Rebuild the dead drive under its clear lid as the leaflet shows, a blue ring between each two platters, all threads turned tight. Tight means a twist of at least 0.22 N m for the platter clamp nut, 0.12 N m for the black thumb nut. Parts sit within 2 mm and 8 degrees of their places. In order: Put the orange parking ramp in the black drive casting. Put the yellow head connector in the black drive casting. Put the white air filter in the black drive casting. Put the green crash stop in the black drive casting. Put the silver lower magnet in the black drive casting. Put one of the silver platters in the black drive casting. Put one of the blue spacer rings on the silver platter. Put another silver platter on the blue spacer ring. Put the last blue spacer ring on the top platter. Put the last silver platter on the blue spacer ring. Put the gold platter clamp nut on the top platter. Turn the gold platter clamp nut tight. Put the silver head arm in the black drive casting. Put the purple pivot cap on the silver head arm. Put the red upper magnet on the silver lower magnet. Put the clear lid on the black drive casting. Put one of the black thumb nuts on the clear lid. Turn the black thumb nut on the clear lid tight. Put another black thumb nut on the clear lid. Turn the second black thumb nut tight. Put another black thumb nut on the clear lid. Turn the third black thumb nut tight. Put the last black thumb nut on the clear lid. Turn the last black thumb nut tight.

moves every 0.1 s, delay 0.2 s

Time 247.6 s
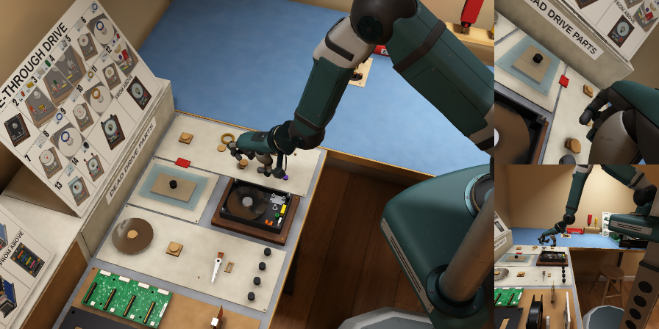C552 R497775466493600505419492558028t516517607i516577608m506543574e549641434

R502508534498506498500
R502509532498505498500
R502509530499504498500
R503510525499504498500
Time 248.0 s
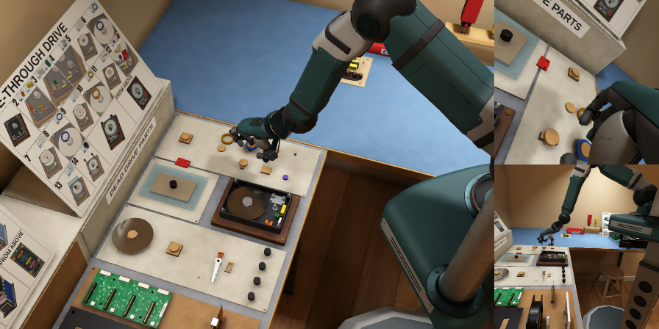C552 R498779479497600502424496565026t516518606i516576608m506543574e550646440

R502510521499503499500
R502510517499503499500
R501509514499502499500
R501506509
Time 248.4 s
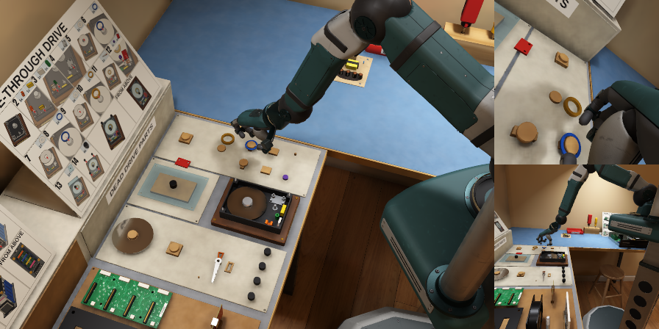C552 R499783488499600500427499568026t516518606i516576608m506543574e551651444

hold
hold
R501500500
R501501500
R500504500
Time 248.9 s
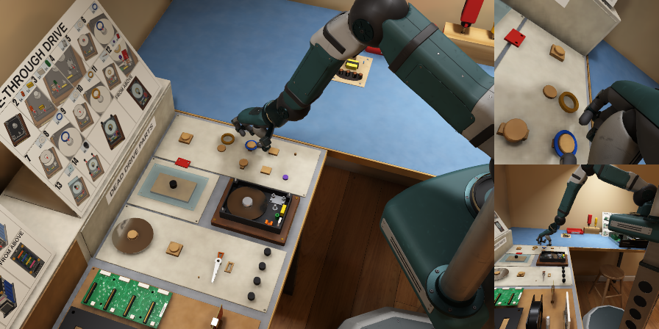C552 R499784490500600500427500569026t516518606i516576608m506543574e551653446

R500507500
R500508500
R500507501
R500504500
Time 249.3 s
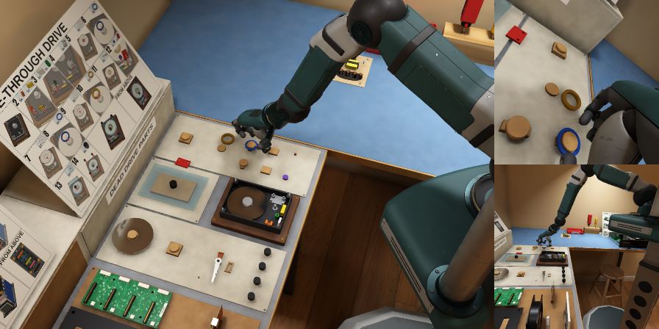C552 R499787490500600500427500569026t516518606i516576608m506543574e551655446

R500502500
hold
hold
Rt500504500i500495500
hold
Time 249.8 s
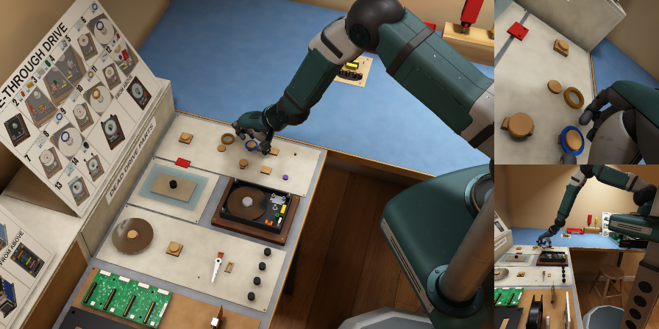C552 R499788490500600500427500569026t516518606i516576608m506543574e550656446

Ri501495500
Rt501502500i501495500
Ri501495500
Rt500501500i500495500
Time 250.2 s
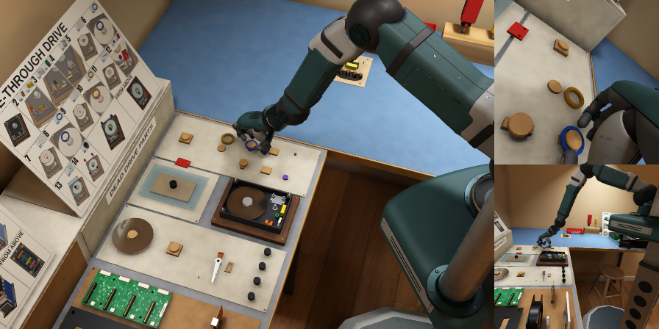C552 R499788490500600500427500569019t516522606i517570608m506543574e550656446

Rt500503500i500495500
Ri500497500
R501500500t500502500i500498499
Rt500503499i501496498m500500497
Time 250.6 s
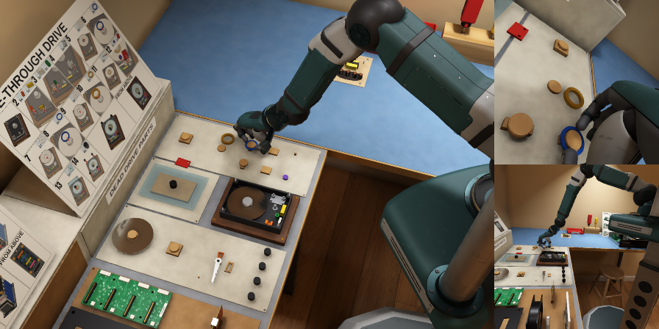C552 R499788490500600500427500569016t517523607i517566609m506543574e550656446

hold
R500497500t500502498m500500497
R500493500m500500497
R500488499
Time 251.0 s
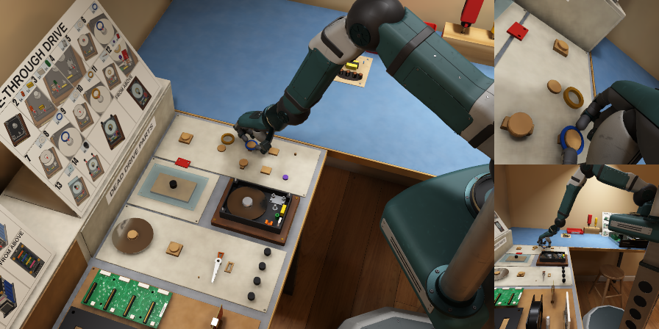C552 R499788490500600500427500569016t517524607i517566608m506543571e551656446

R500486498m500500497
R500488496
R500491492500499500500m500500497
R499491483500497500500
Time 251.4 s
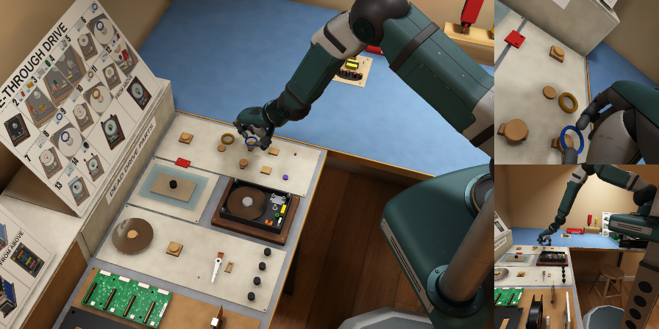C552 R499783489500600500427500569016t517524607i517567608m506543567e552651445

R498491473500496500500
R497491461500494500500m500501499
R496492450499492500500
R496493444499490499500
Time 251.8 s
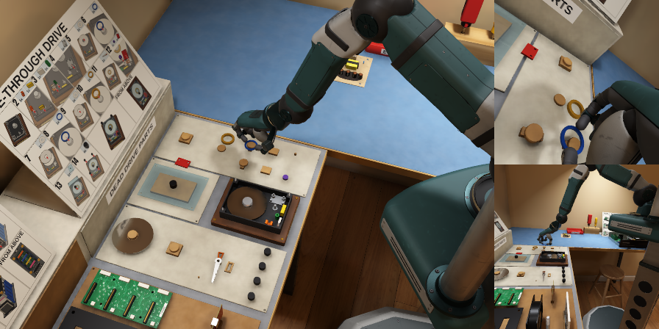C552 R498779479500600500424500565016t517524607i517567608m506544565e550646440

R496494443500490500500
R496496444500489500500
R495497446499490500500
R495501454499491500500
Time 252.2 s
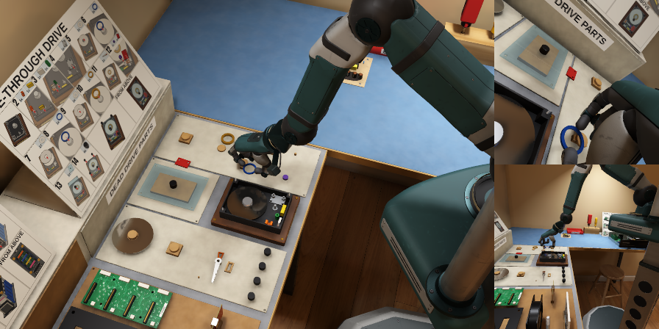C552 R497777457500600501415500553016t517524607i517567608m506544565e547640430

R497505465499493500500
R498507480
R499506490499498500500
R499503496
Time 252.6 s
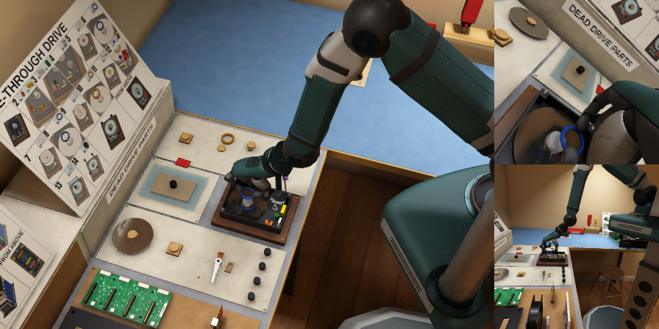C552 R496778443500600500410500545016t517524607i517567608m506544565e543640423

hold
hold
hold
R500503500501500502500
R501505500501500503500
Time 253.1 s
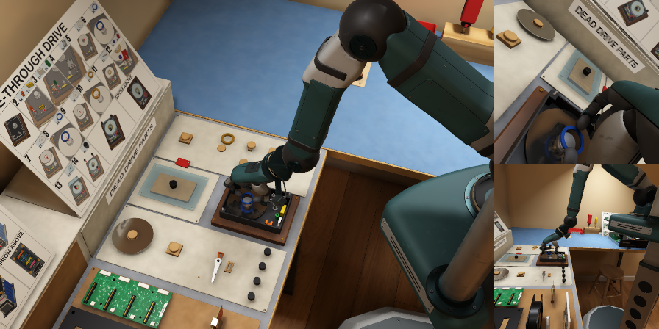C552 R496779442500600500410500544016t517524607i517567608m506544565e543641423

R501507499501500503500
R500506500
R500506500
R500506500
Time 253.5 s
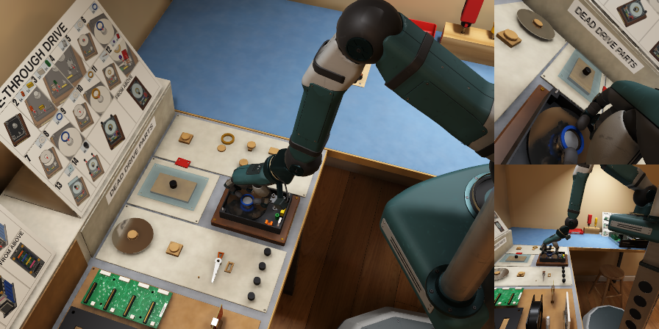C552 R496781441497600501410497544016t517524607i517567608m506544565e541643424

hold
hold
hold
Rt500501499i501497498
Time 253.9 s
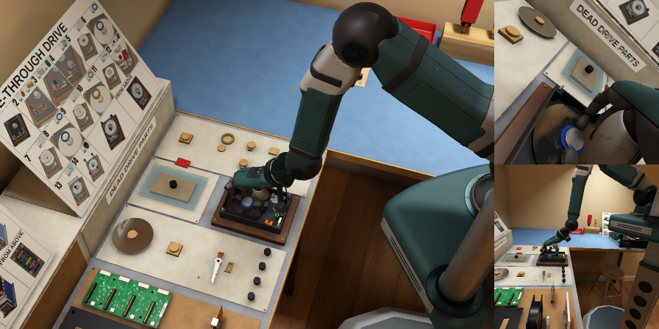C552 R496783441497600501410497544016t517524607i517567608m506544565e541645424

Ri500499500
Rt500499500i500501500
Rt500496500i500503500
Rt499494501i499505500
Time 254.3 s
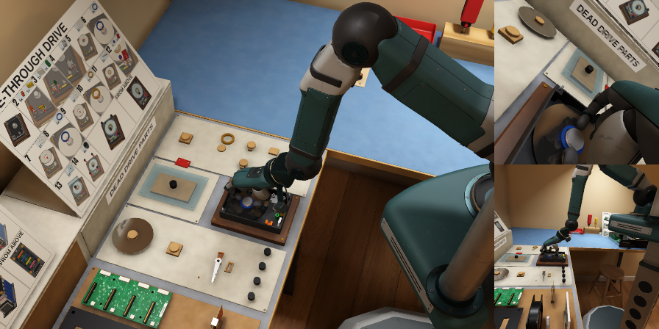C552 R496783441497600501410496544017t517524606i517567608m506544565e541645424

Rt500498500i499506500m500499503
Rm500500506
Ri500502499m500500506
R501499500i500500499m500500506
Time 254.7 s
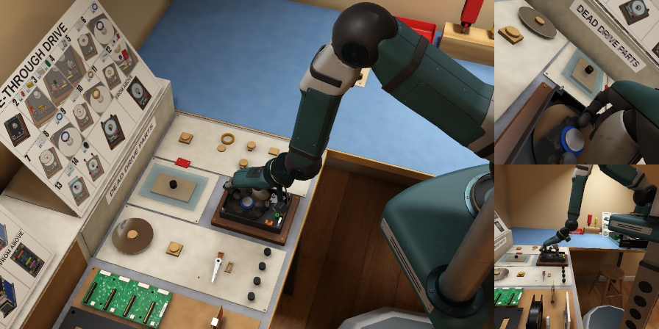C552 R496783441497600501410496544023t517520607i517573608m506544568e541645424

R501493500
R500488500
R500490500m500500501
hold
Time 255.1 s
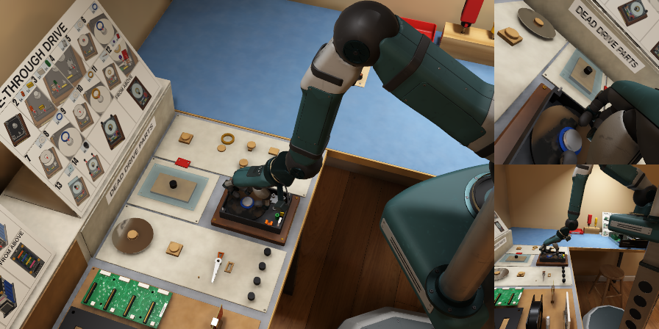C552 R496780441496600501410496544023t517521606i517573607m506543574e542643423

hold
hold
R495495499500499500500t498491506i498511509
R488491497500498499500t499486514i498520518
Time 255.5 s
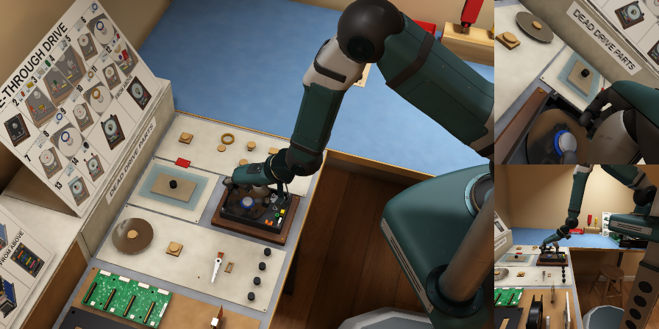C552 R496779441497600501410496544022t517521606i517573607m506543574e542642423

R477488493500496499500t499476516i499527514
R469488490501494499500t499476510i501518506
R462490489501492499500t502483503
R460494488501492499500t500493500i501504499
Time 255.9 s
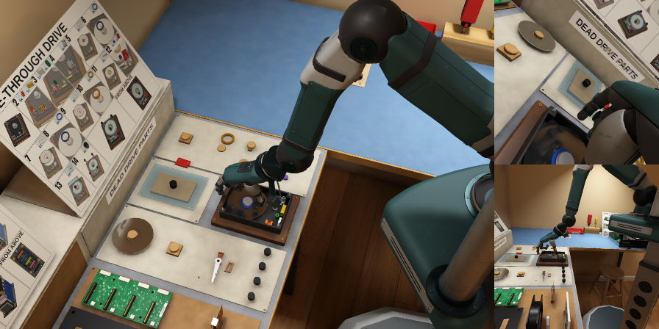C552 R488775439498600501408497539060t516497624i515601624m506543574e542640420

R459497487501493500500t499497499
R460499487501493500500
R460500486501493499500
R459499487501493499500t500499500
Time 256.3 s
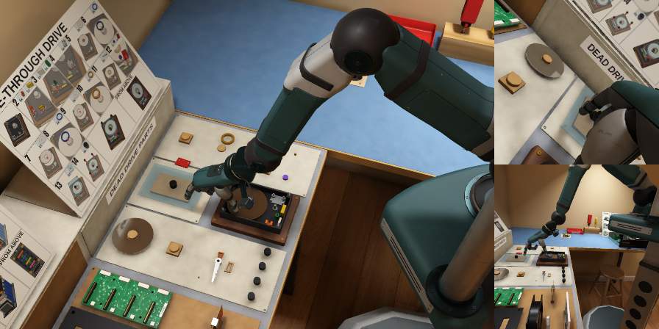C552 R471774434499600503404498529070t515489623i516605624m506543574e538643415

R459499487501493500500
R459500487501494500500
R460500487501494500500
R461501487501494500500
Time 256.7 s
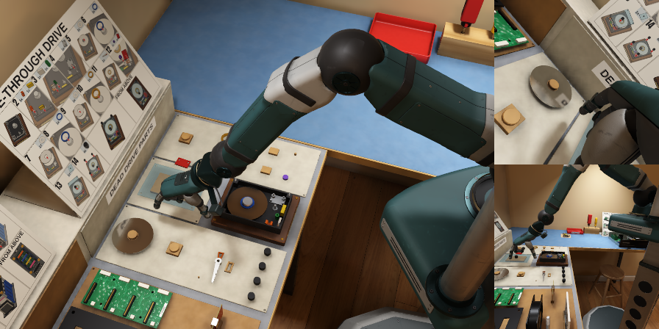C552 R454774430500600505402499520071t515488623i516605623m506543574e533650411

R463504488501495500500
R466506489501495500500
R471508491501496500500
R476510492501497501500
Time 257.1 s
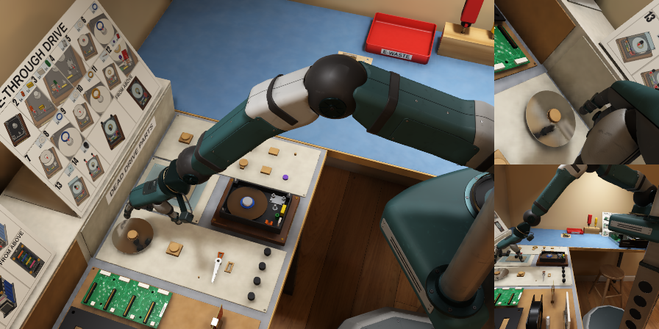C552 R439775425501600507401500513071t515488623i516605623m506543574e529660408

R481512494501497501500
R485511495
R492507497
hold
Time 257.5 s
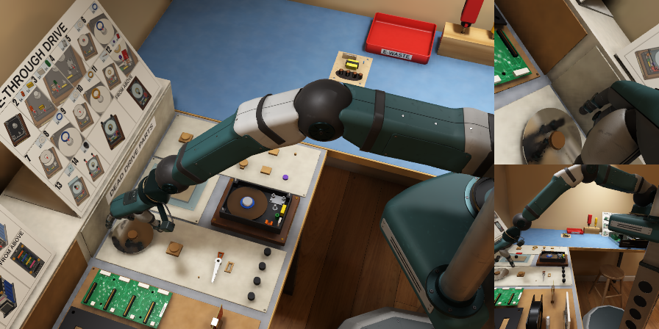C552 R431780422501600508400500508071t515488623i516605623m506543574e526671407

R500500500
R500500500500500500500
R500500500
hold
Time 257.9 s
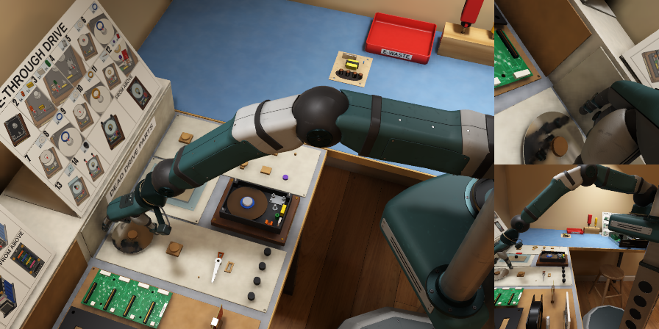C552 R430780422501600508400500508071t515488623i516605623m506543574e526672407

hold
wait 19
R500505500
R500511500
R500514500
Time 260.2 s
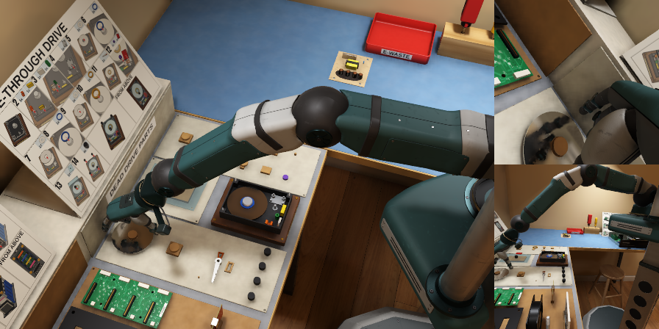C552 R430781422501600508400500508071t515488623i516605623m506543574e526672407

R500513500
R501508500
R501503500
hold
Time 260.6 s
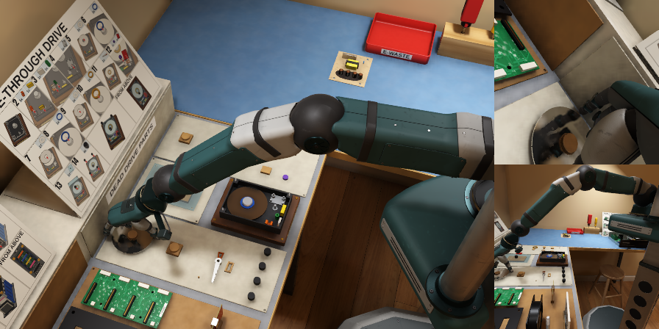C552 R430786422501600508400500508071t515488623i516605623m506543574e525677407

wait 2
Rt500508501i499492502
Rt500509501i499488502
Rt500508501
Rt500503501i500497501
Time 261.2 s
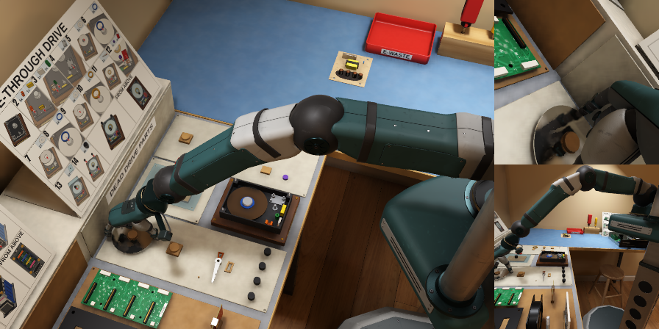C552 R430786422501600508400500508063t515494624i515599625m506543574e525677407

Rt500508502i500495502m500500498
Ri501494502m500500497
Rm500500497
Rm500500497
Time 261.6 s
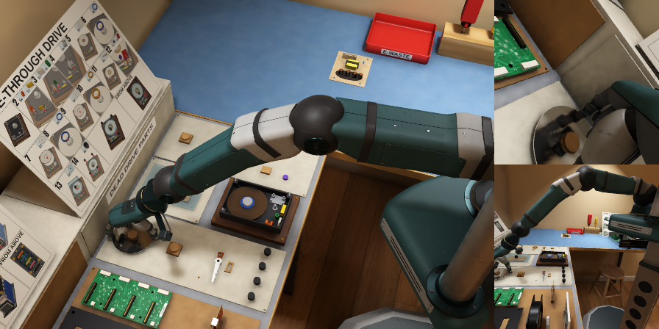C552 R430786422501600508400500508062t515494624i515599625m506544572e525677407

hold
Rm500500497
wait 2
R500499500i500493501m500501498
R500496500
R500495500
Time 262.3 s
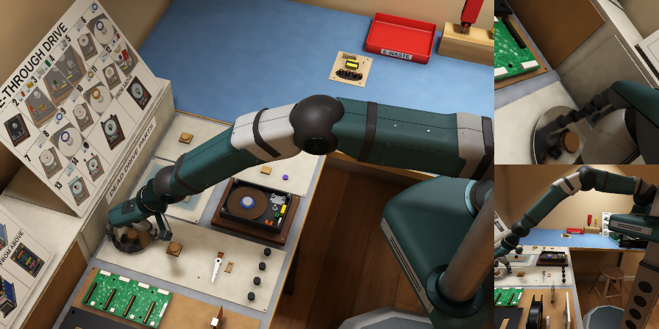C552 R430786422501600508400500508062t515494624i515599625m506544568e525677407

R500493500
R502491500
R504489501
R508488502
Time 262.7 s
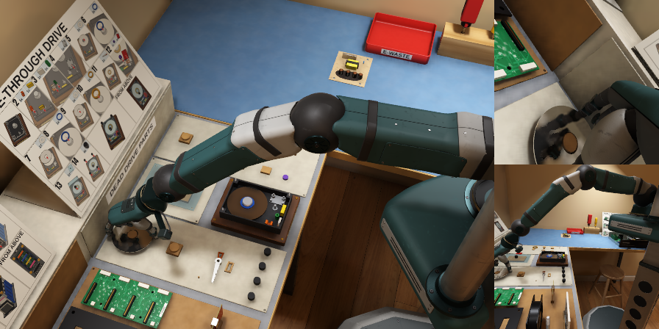C552 R430784422501600508400500508062t515494624i515599625m506545566e525674407

R512486504500501501500
R524483507500502501500
R536480510500503502500
R547482513500504503500
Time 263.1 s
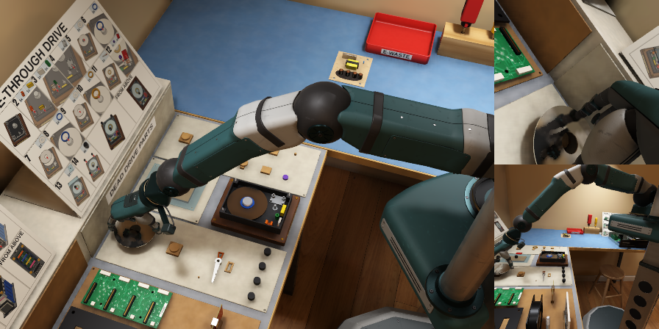C552 R434779423500600508400499509062t515494624i515599625m506545566e527664408

R554489516500505503500
R558495517500506502500
R559499517500506502500
R559500517501506502500
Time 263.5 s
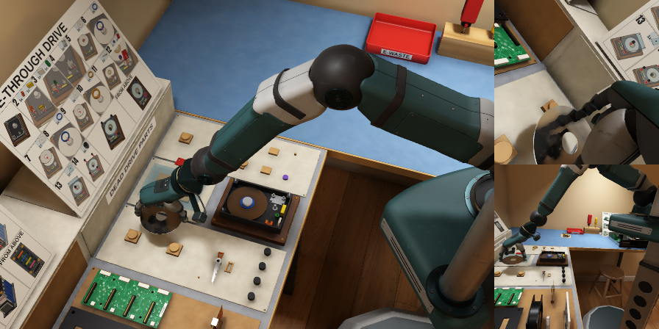C552 R453773428496600509401494516062t515494624i515599625m506545566e534648411

R559501518501507502500
R558502518501508502500
R556503517501508502500
R547505514501507502500t501507501i499494501
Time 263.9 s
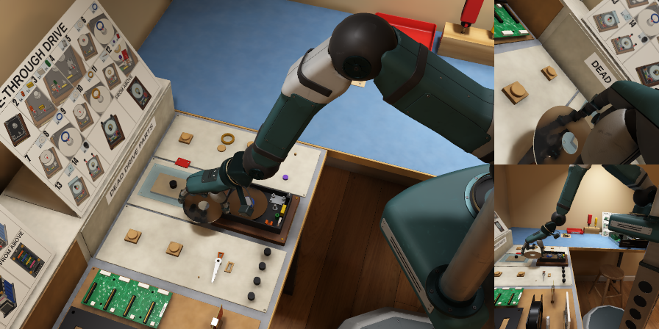C552 R477772435492599510404490525062t515494624i515599625m506545566e540640416

R537508511501505501500
R522509508501503501500
R511508505500502500500
R504505502
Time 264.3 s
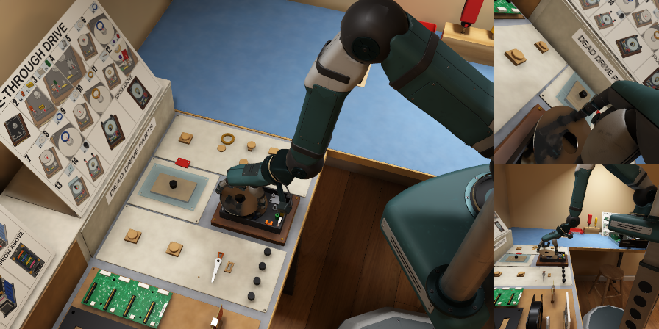C552 R495775440491599512406487533062t516494624i514599625m506545566e543640421

hold
R500500501
hold
hold
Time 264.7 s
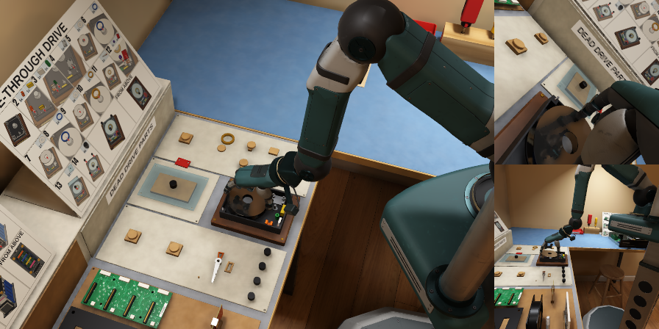C552 R496776441491599512407487534062t516494624i514599625m506545566e542641422

hold
R500502500501499500500
R500504500
R500504500
hold
Rt499507501i501494501
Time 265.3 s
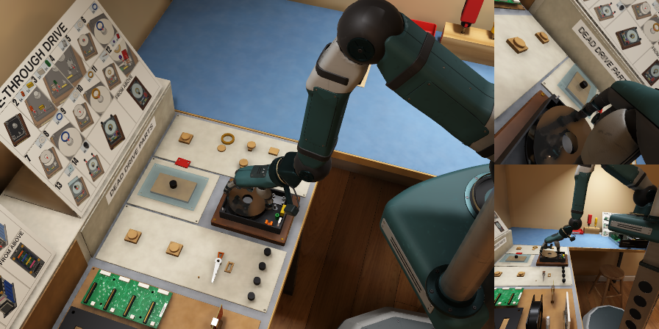C552 R496777441491599512407487533062t516494624i514599625m506545566e542642422

hold
hold
hold
Rt500503501i500497501
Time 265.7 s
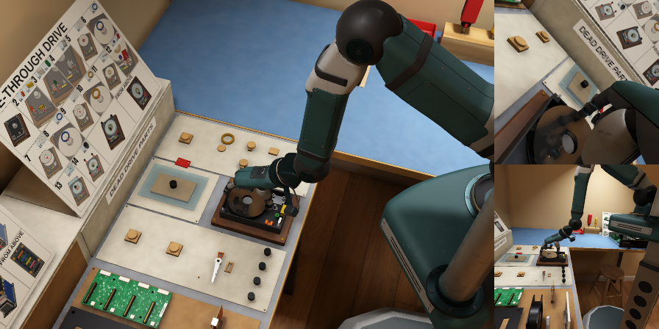C552 R496778441491599512407487533062t515495624i515599625m506545566e542642422

Rt501500500i499500500
Rt500498500i500502500
Rt500496500i500503500
hold
Rt500499500i500501500m500500502
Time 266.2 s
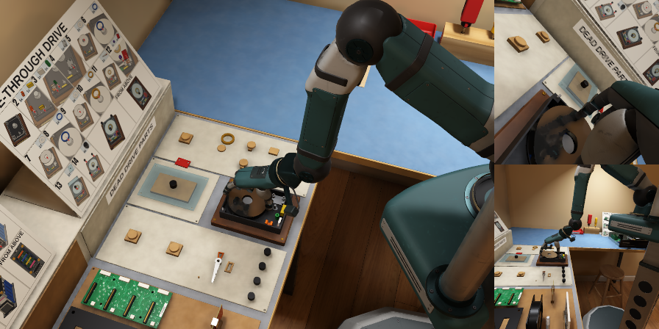C552 R496778441491599512407487533065t515493624i515601625m506545566e542642422

R500497500m500499505
R500493500i500499500m500499505
R500489500t500501500m500499505
R500488500
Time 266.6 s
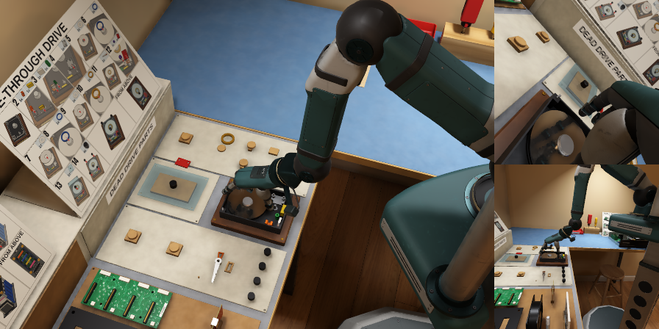C552 R496777441491599512407487533068t515491624i515603625m506544570e542641422

R500490500m500500502
Rm500500501
hold
Rm500500501
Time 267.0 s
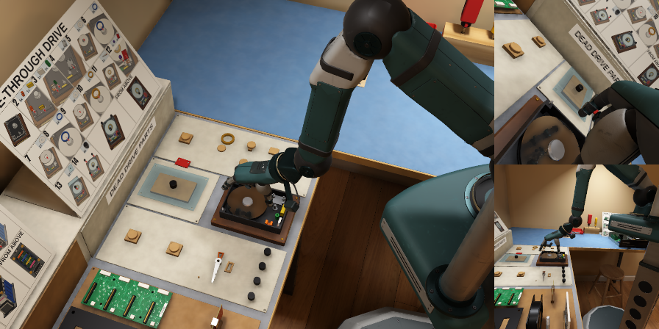C552 R496773441490599513407487533066t515492624i515602625m506543573e544638421

hold
R500497502t500512500i500487499
R498494507499502500500t500514497i500485496
R496494517498504500500t500512495i500487492
R494498528497507499500t500510489i501488484
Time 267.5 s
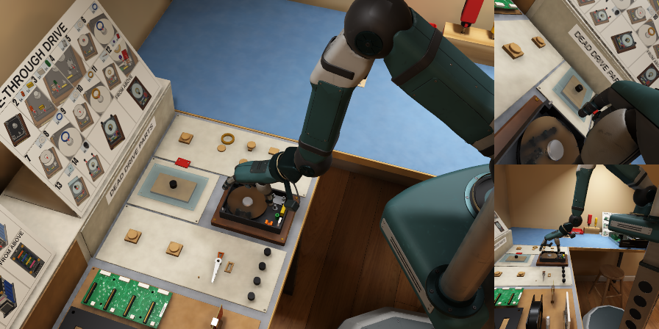C552 R496772441491599513407487533055t515498624i515593625m506543574e545637421

R493502535497509499500t500511485i501490487
R492505538496509499500t500506490i500497492
R492507538497509499500t500505493i500498498
R492507538497509500500t500501500i500501500
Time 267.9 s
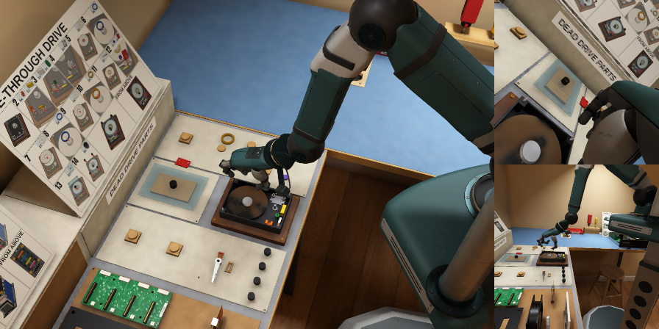C552 R493772452493599509411490543031t516514611i516577609m506543574e547638427

R493508538497509500500t500502500i500497499m500500497
R493508539497509499500t500501499i500499499m500501500
R493508538497508499500t500503498i500498499m500500498
R493508538497508500500t500499500i500499500m500500501
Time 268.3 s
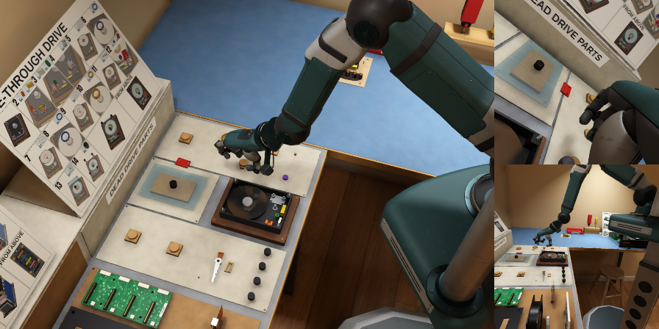C552 R490775467495600505417493555029t516516609i516576608m506543573e547644434

R493508538497508500500t500502499i500497500m500500499
R492508538497508500500t501500499i500501500m500500502
R493508536497507500500i500501500
R494509533497507500500
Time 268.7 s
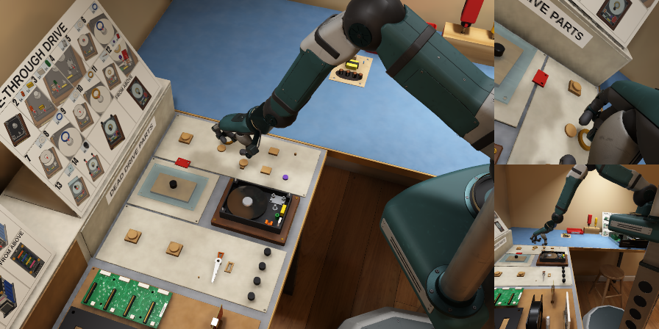C552 R487779483496600500424497564026t516518607i516574607m506544573e547652440

R496510527498505500500
R497511520499504500500
R498509513
hold
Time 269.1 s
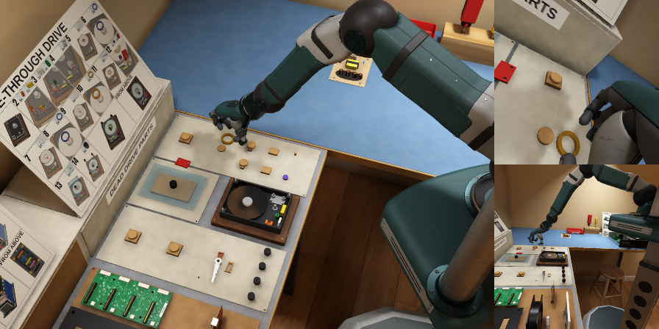C552 R484783495496600497429500571027t517518606i516575607m506544575e548660445

hold
R501500500
hold
R500503500
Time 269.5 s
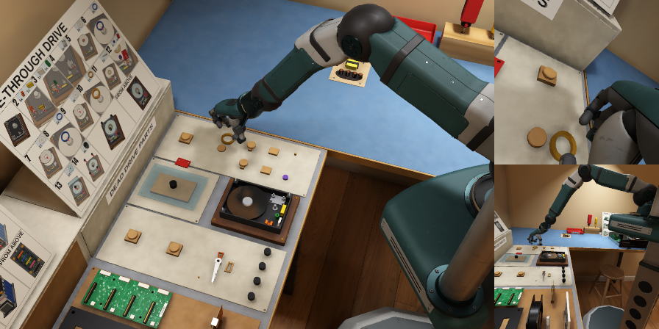C552 R484784497496600496430500572027t517518606i516575607m506544575e548661446

R500508500
R500512500
R500513500
R500511500
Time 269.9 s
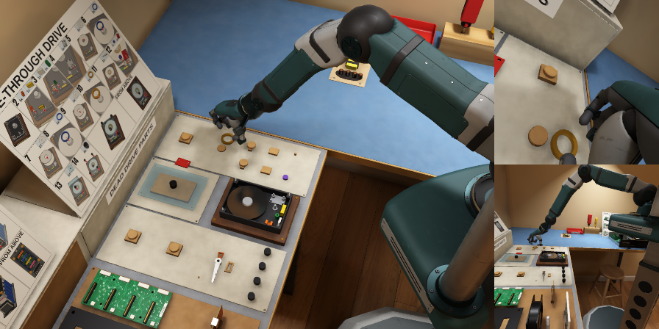C552 R484787497496600497430500572027t517518606i516575607m506544575e547664446

hold
hold
hold
Rt500504500i500495500
